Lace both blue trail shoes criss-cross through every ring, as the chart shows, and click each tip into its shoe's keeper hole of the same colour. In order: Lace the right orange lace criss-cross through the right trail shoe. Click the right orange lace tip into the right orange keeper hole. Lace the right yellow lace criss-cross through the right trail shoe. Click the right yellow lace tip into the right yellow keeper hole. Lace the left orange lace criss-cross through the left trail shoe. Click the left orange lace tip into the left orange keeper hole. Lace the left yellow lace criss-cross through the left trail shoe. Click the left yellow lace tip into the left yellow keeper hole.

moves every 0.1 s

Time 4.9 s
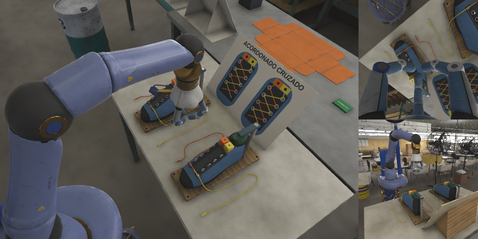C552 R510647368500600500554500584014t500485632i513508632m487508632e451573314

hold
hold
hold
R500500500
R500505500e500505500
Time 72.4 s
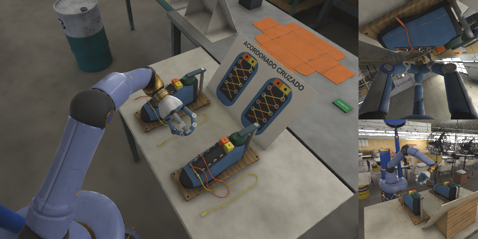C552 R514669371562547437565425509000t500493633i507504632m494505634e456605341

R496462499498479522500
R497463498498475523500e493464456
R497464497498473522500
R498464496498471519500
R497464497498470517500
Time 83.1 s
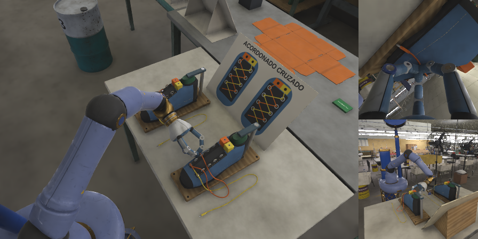C552 R522693362561539431543411488000t500495635i506504634m494504634e460615347

R499498499
R496495503
R494494506
R493494508t500510493i490493492m510492491
R496496505t500511492i489493491m511492490
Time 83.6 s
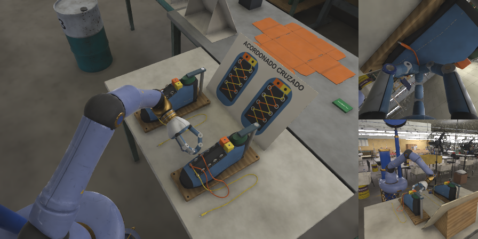C552 R520691363561539431544411488000t500495635i506504634m495505634e459615348

hold
Rt500502497i496497497m504496497
hold
Rt500503496i495496496m505496496
Rt500506496i493496496m507495495
Rt500504497i495498497m505497497
hold
Ri496498497m504497497
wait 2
Ri496498497m504498496
hold
Rt500503497
Rt500503497i495498497
Rt500503497i496499497
Rt500500498i499500498m501499498
Rt500495498i504503499m496502498
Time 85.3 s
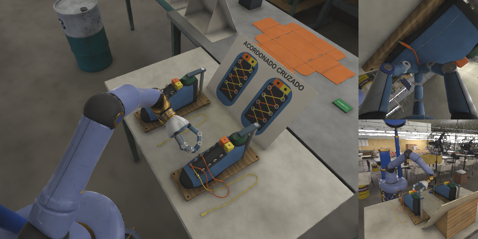C552 R520690364561539431543411488000t500492634i507504633m493504633e459615348

Rt500492499i506504500m494504499
Ri505504500
Rt500497500
Ri501501500m499500500
hold
Ri500499500
hold
Rt500501500i499499500
R501499499501501500500
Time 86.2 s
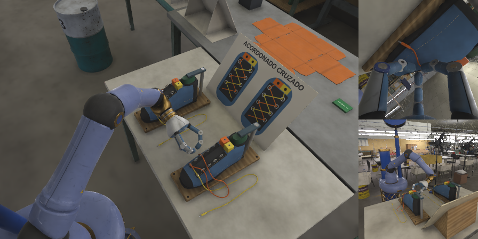C552 R520690364561539431543411488012t500486632i512507632m488507632e459615348

R503498497501503502500
R505497496501504503500
R504498497
hold
hold
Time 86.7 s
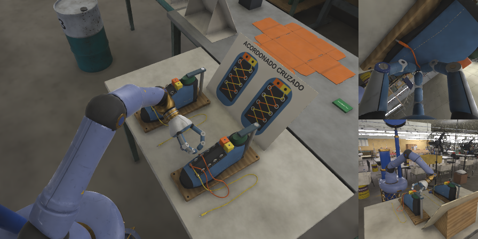C552 R521689363557542429545412485011t500486632i512507632m488507632e460615347

hold
R501501499
R502501498
R503501497
R502501496
R502502496
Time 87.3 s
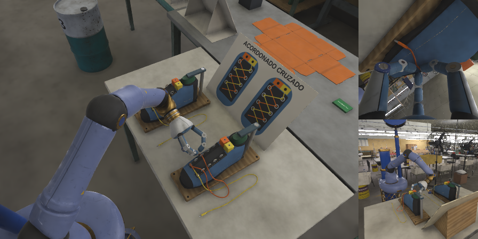C552 R522690361557542429545412485011t500486632i512507632m488507632e461615346

R502502497
R503502497
R503501497
R502501497
R502502496
R500500500
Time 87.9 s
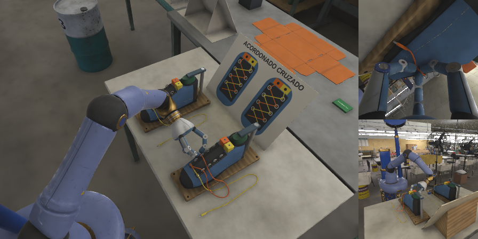C552 R523691360557542429545412485011t500487632i511507632m488508632e461615346

Rm500499501
Ri501500502
Ri501500501
Ri501500501
hold
R500500499499500499500
R500500499497499497500
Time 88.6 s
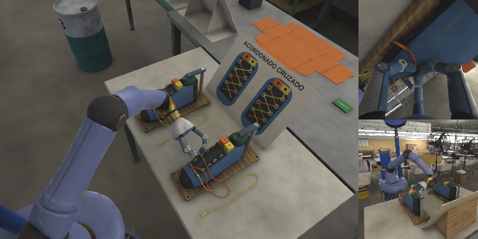C552 R523691361558540429544411486011t500487632i511506632m488507633e461615346

R501501499496499497500
R501500499498499498500
Ri501501501
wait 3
R501501498
Rt500502501i498499501m503499500
Rt500504501i496498501m505498500
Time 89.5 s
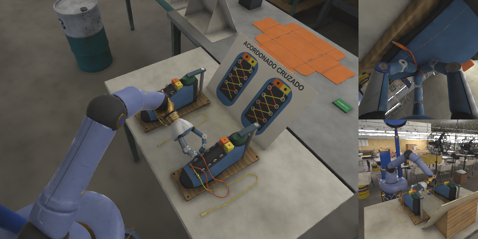C552 R523691361560537429542410489010t500487632i511507633m489506633e460616348

Rt500504500i496497500
Rt500504500i496497500m505497500
Rt500504500i496497500m504497500
Rt500504500i496498500m504497500
Rt500505500i495498500m505497500
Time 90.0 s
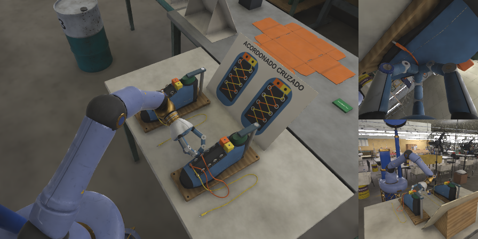C552 R523691361560537429542410489000t500492633i507504633m494504633e460616348

Rt500500499i499500499
Rt500500499m506496499
Rt500504498i495498497m504497497
Rt500506497i492497495m506496495
Rt500508496i489495493m508495493
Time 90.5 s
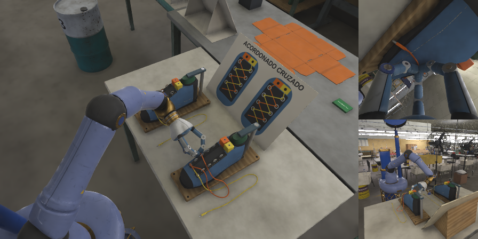C552 R523691361559537429542410489000t500493633i508504634m495504634e460616348

Rt500507495
hold
hold
R500499501
R497496504
R495495507
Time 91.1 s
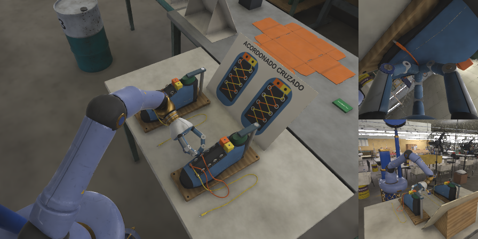C552 R522690361559537428542410489000t500493633i507504634m495503634e460616348

R493494508
hold
hold
R500500500
hold
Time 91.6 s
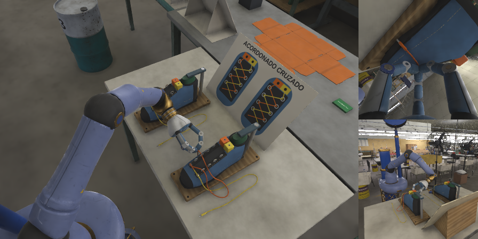C552 R520689363559537429542410489000t500493633i507504634m495503634e459616348

hold
hold
hold
hold
hold
